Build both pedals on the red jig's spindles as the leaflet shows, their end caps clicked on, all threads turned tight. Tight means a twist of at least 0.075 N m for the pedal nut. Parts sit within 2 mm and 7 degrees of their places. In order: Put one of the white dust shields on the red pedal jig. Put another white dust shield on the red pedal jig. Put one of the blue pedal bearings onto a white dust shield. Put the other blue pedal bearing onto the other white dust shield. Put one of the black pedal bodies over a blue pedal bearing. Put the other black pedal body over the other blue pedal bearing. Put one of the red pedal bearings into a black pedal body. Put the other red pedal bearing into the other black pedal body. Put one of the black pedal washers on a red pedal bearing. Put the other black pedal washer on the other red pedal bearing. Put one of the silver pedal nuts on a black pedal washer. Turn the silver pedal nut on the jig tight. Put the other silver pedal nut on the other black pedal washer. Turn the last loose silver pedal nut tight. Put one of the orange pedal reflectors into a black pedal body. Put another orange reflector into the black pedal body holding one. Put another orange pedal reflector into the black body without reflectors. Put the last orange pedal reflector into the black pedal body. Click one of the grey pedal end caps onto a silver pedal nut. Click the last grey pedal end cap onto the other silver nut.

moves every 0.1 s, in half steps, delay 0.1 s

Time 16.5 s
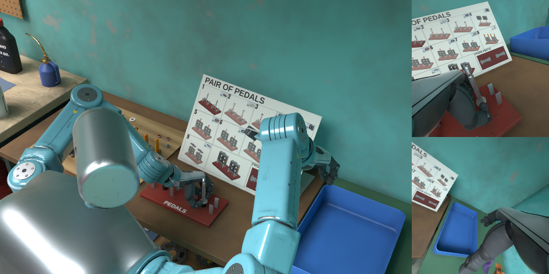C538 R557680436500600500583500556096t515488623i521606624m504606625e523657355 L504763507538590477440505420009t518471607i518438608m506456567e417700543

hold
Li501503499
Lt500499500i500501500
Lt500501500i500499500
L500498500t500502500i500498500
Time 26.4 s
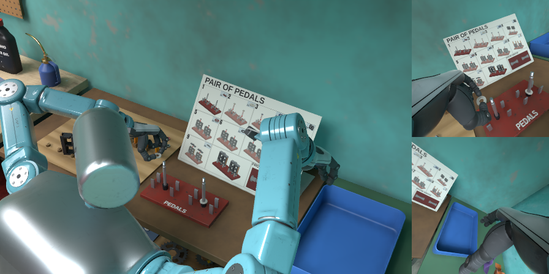C538 R558680436500600500583500556096t515488623i521606624m504606625e523657355 L469736528532592476440500420009t518471607i518438608m506456565e367694539

Li500503498
Lm500500502
Lm500500502
hold
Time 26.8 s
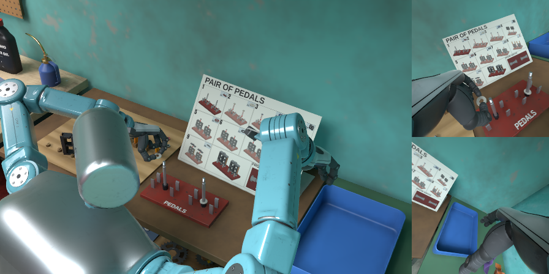C538 R557680436500600500583500556096t515488623i521606624m504606625e523657355 L469736528532591476440500420010t518471607i518438608m506456566e367694539

hold
L517502491502500496500
L531504484502500494500
L527508485502500494500
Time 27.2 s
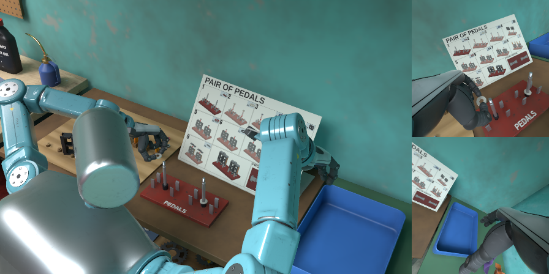C538 R557680436500600500583500556096t515488623i521606624m504606625e523657355 L471737527534591476440501420010t518472607i518438608m506456568e370693540

L512512493
L502516498
L502520500
L502536500
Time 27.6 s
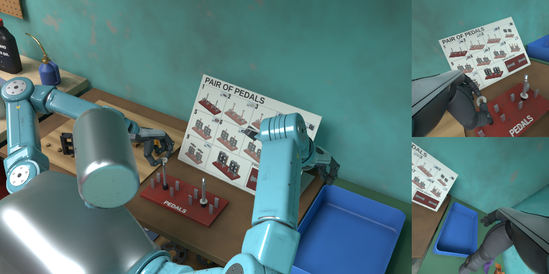C538 R557680436500600500583500556096t515488623i521606624m504606625e523657355 L474739526536591477440503420010t518472607i518438608m506456568e372694541

L500552500e504516506
L498564500
L500568500
L500568500
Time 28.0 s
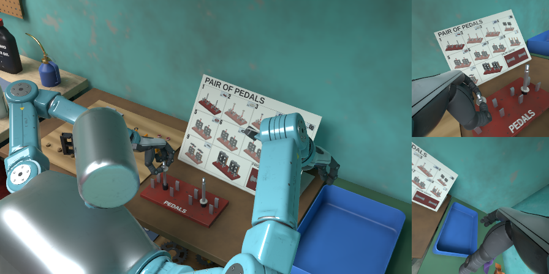C538 R557680436500600500583500556096t515488623i521606624m504606625e523657355 L474751526536591477440503420010t518472607i518438608m506456568e374699543

L500562500
L500546500
L500528500
L500514500
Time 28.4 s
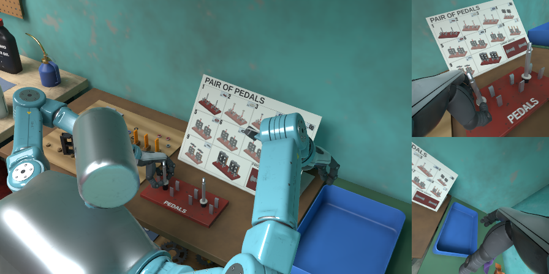C538 R557680436500600500583500556096t515488623i521606624m504606625e523657355 L474762526536591477440503420010t518472607i518438608m506456568e375704544

hold
hold
hold
Li500501500
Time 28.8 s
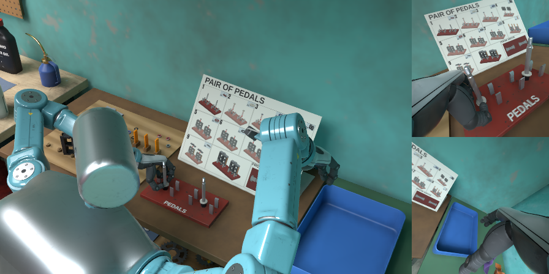C538 R557680436500600500583500556096t515488623i521606624m504606625e523657355 L474763525536591477440503420010t518472607i518438608m506456568e375705544

Lt499500500i500501500
Lt500501500i500499500
L500496500t500502500i500498500
L500478500t500503500i500497499e496482498
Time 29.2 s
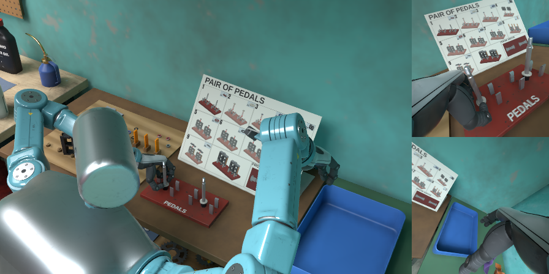C538 R557680436500600500583500556096t515488623i521606624m504606625e523657355 L474763525536591477440503420010t518472607i518438608m506456568e375705544

L498456502t499506500i499492500m500500502e492472494
L489438511502504502500t499504500m500501504e471468488
L479432525504512502500m500501505e453476481
L459454546508522504500m500500504e427496472
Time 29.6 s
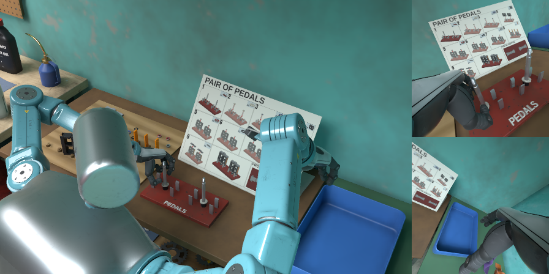C538 R558680436500600500583500556096t515488623i521606624m504606625e523657355 L472753527534591477439503421019t517477607i517430608m506456570e370699541

L442482563510530507500m500500503
L434498574510534507500
L434502576512536507500
L437502581512536507500
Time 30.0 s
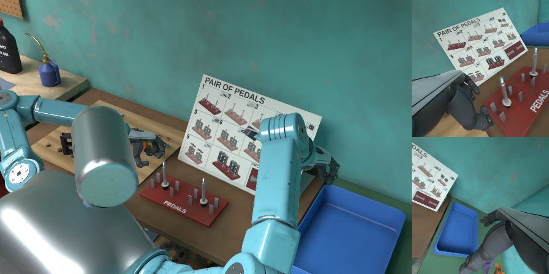C538 R557680436500600500583500556096t515488623i521606624m504606625e523656355 L460749540526594476423505436019t517477607i517429608m506457574e354704534

L441500585512536507500
L447500589512536507500
L453502594512536507500
L459502598512534509500
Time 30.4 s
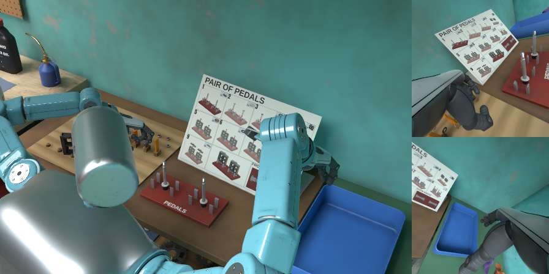C538 R557680436500600500583500556096t515488623i521606624m504606625e523656355 L448749558516596479409506458019t517477607i517429608m506457574e352706532

L464500600512532507500
L470500603512530507500
L472502605510528507500e564480534
L474502605510528507500
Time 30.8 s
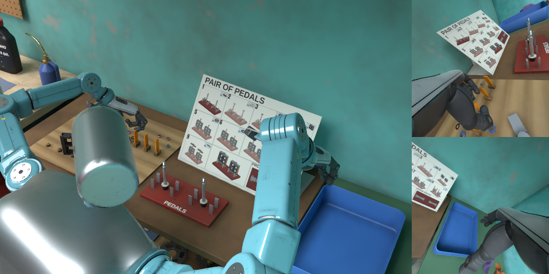C538 R557680436500600500583500556096t515488623i521606624m504606625e523656355 L440750579507598483402504480019t517477607i517429608m506457574e362703538

L474502603512526507500
L477522587510524505500
L482546569508520504500
L490560543
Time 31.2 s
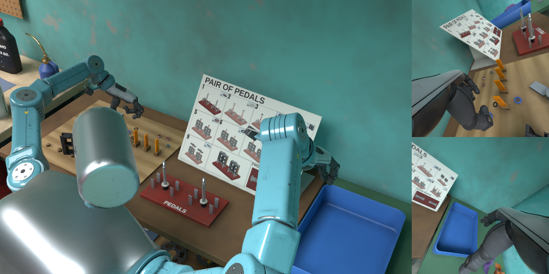C538 R557680436500600500583500556096t515488623i521606624m504606625e523657355 L434754600501599488400501500019t517477607i517429608m506457574e381705545

L495560518
L496538504502500502500
L498514500
hold
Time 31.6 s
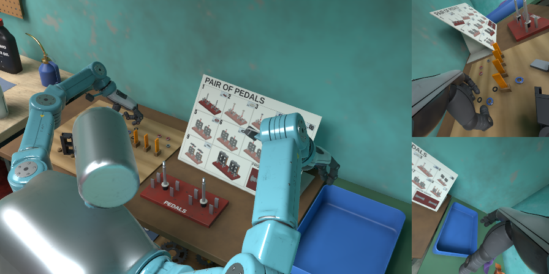C538 R557680436500600500583500556096t515488623i521606624m504606625e523657355 L434762603500599489400500502019t517477607i517429608m506457574e385709546

hold
hold
L502518492t500498500i500502500
L507536486t500497499i500502499
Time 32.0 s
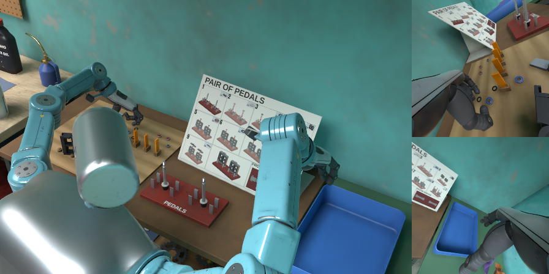C538 R557680436500600500583500556096t515488623i521606624m504606625e523657355 L434762602500599489400500501019t517477607i517429608m506457574e384709546

L505540488t500498500i500501500
L500532496t500497499i500503499m500500499
L500518500t500500501i500500501m500500501
hold
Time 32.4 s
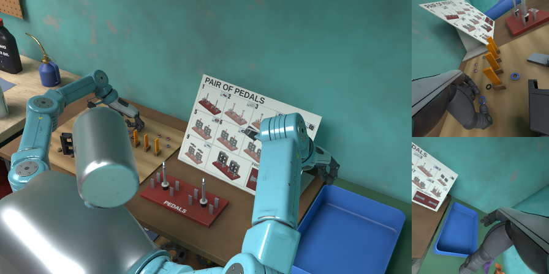C538 R557680436500600500583500556096t515488623i521606624m504606625e523657355 L434770601500599489400500501015t517474606i517432607m506457574e382712546

Lm500500501
hold
Li500498500
Lt501495500i501505500
hold
Li500505500
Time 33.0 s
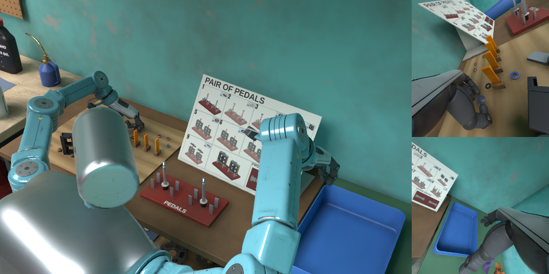C538 R557680436500600500583500556096t515488623i521606624m504606625e523657355 L435769601500599489400500501013t517473606i518433608m506457575e383712546

Li500505500
Li500505500
Lt500498500
Lt500501500i500500501
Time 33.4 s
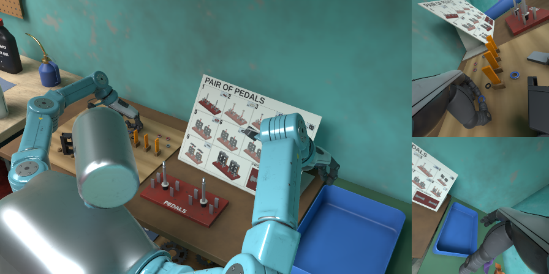C538 R557680436500600500583500556096t515488623i521606624m504606625e523657355 L435769601500599489400500501007t518470606i518439608m506457575e383712546

Lt500499499i500501499m500500498
Lt500498499i500502499m500500497
Lm500500497
Lt500497499i500503499m500500497
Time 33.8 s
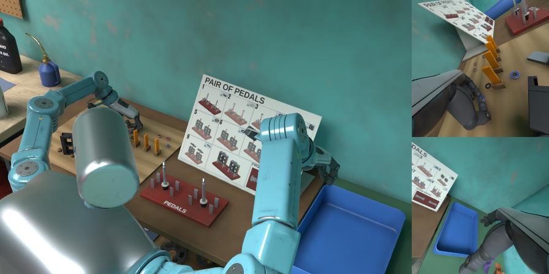C538 R557680436500600500583500556096t515488623i521606624m504606625e523657355 L435770601500599489400500501006t518469606i518439607m506457572e383712546

Lm500500497
Lm500500497
L500504500500502500500
Li501504499m500500497
hold
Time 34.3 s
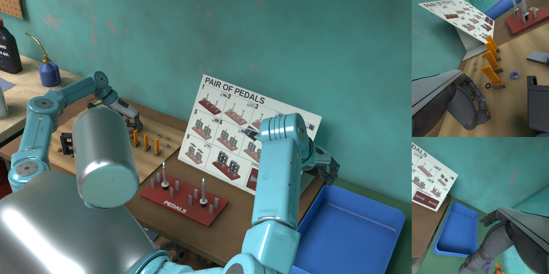C538 R557680436500600500583500556096t515488623i521606624m504606625e523657355 L435770601500599490400500502005t518468606i518439607m506457569e383712546

hold
L500492498m500499498e496488500
L500474498e496478500
L500444500
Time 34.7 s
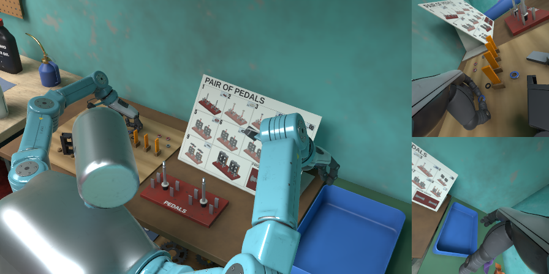C538 R558681436500600500583500556096t515488623i521606624m504606625e523657355 L435769600500599490400500502006t518468606i518439608m506456566e382710546

L502420496500498500500
L515414479500494500500
L528420458500488500500
L546442434500480500500
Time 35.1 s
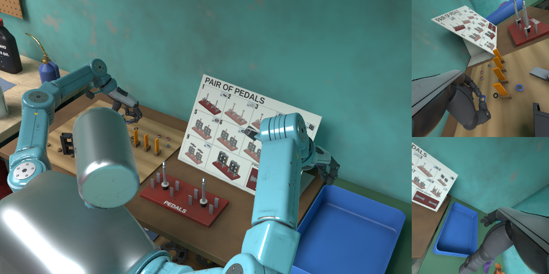C538 R557680436500600500583500556096t515488623i521606624m504606625e523657355 L437753598500599490400500499006t518468606i518439608m506456565e376703544

L557464419500476500500e443474479
L561478411498474500500e457480484
L563480409498472498500e471480484
L563482409498472498500e483478487
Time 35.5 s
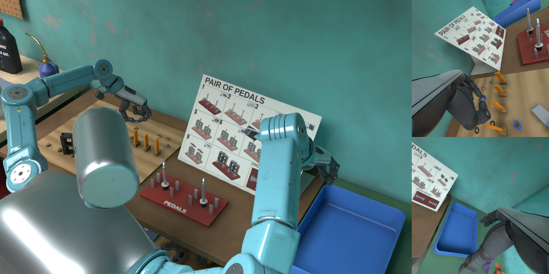C538 R557680436500600500583500556096t515488623i521606624m504606625e523657355 L448745581501599490402499482006t518468606i518439608m506456565e367698540

L561480409500474498500
L561482411498474500500
L563480411498474500500
L561482409498472500500e534456500
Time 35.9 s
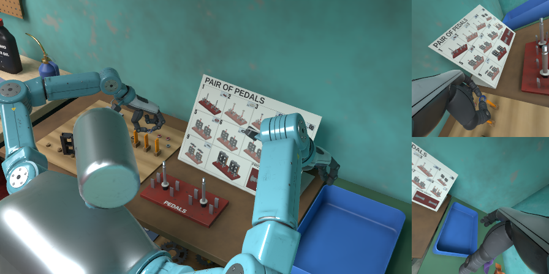C538 R558680436500600500583500556096t515488623i521606624m504606625e523657355 L462741563504600491407500463006t518468606i518439608m506456565e369692539

L563480409498472498500e546448499
L563480411498472498500e560456501
L563482411498472500500e570460502
L563482411498472500500e582452495
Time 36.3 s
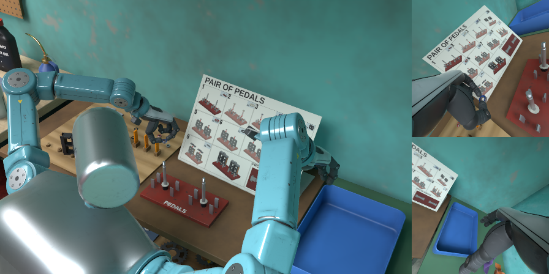C538 R557680436500600500583500556096t515488623i521606624m504606625e523657355 L475737544506599492416500446006t518468606i518439608m506456565e381682539

L563480411500474498500
L561480409500474498500
L561480409498472500500
L563482411498472500500e607444452
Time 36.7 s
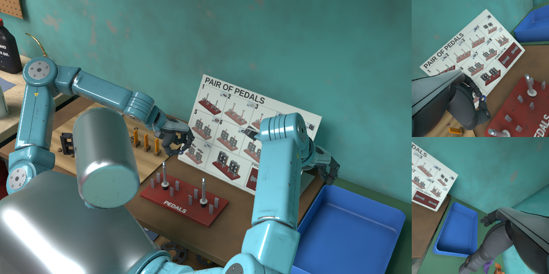C538 R557680436500600500583500556096t515488623i521606624m504606625e523657355 L488733526508599493428500431006t518468606i518439608m506456565e401671535

L559488417500474500500
L539512442500482500500
L518534473
L504532494
